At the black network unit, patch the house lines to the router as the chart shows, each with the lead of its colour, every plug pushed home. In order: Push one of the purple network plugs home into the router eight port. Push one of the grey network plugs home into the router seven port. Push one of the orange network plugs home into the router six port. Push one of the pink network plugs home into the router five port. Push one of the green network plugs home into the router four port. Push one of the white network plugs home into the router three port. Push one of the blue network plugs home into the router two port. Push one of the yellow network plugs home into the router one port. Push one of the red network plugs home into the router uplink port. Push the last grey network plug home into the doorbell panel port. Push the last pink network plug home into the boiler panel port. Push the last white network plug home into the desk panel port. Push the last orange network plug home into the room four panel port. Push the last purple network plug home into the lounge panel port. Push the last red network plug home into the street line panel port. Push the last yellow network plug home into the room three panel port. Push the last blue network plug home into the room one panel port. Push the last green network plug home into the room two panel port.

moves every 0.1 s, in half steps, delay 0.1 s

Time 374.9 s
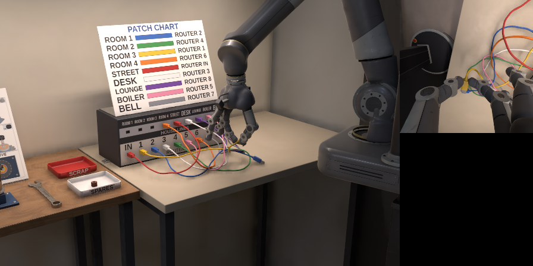C518 R529623629506600506422501563008t500482675i530595676m500514677r470595676e597491602

R484486497500464500500
R482486498498464499500
R477486499498464499500
R473486497500464500500
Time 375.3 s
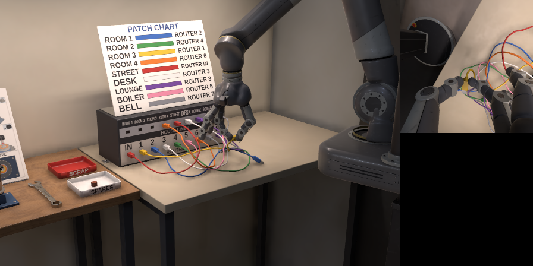C518 R525620628504600507408502538008t500482675i530595676m500514677r470595676e598491602

R472484497500464500500
R470484496500464500500
R467486497500464500500
R463488498500464500500
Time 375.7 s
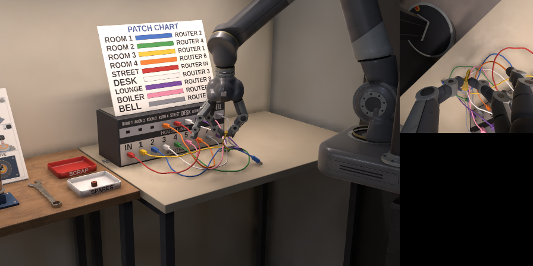C518 R519617628503600508401502511008t500482675i530595676m500514677r470595676e596491603

R463490498500464500500
R465490499500464500500
R465490499499464502500
R460490499499464502500e483510520
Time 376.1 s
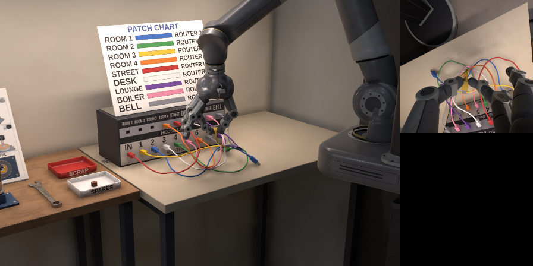C518 R510614628501600508402502483008t500482675i530595676m500514677r470595676e592493605

R455492502500466500500
R449494506500466500500
R441498505500464500500
R436498508500464500500
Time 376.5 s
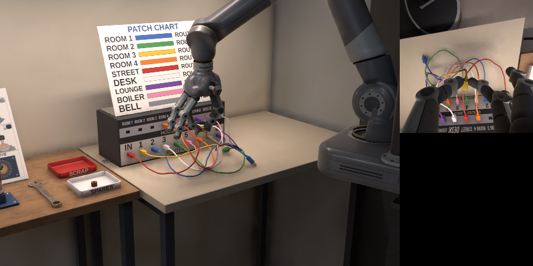C518 R500613629499600508410502457008t500482675i530595676m500513677r470595676e587495609

R434502515499466502500
R434506520499470502500
R438512528501478503500
R442516533501486503500
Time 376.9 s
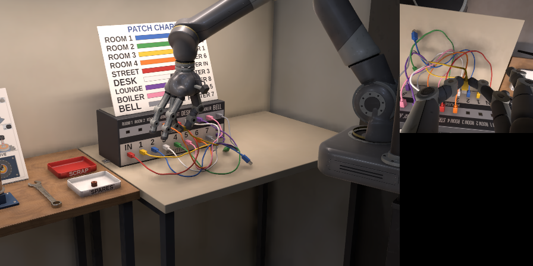C518 R485614632497600507423502436008t500482675i530595676m500513677r470595676e577502616

R449520540
R453522545
R456520548500500500500
R456514548
